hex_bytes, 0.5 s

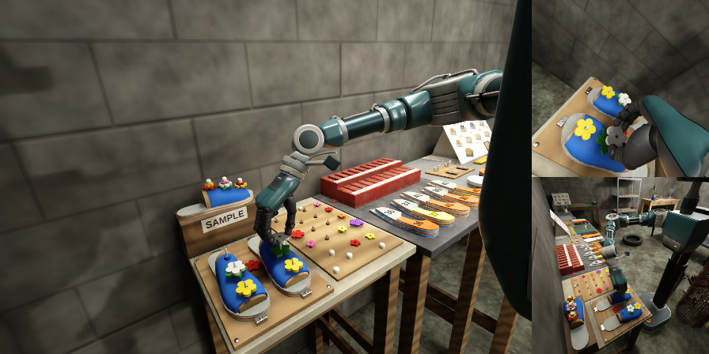R 0 306 488, 0 100 0, -87 0 -50, 29, tips 15 25 124, 23 69 126, 6 68 125, -10 43 56, -22 42 51. Base. Camera 419, -3 32 95, 99 10 0

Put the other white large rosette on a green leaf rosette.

7F9805893800800800DAB800800800800800800800800800800800800800800800800800800
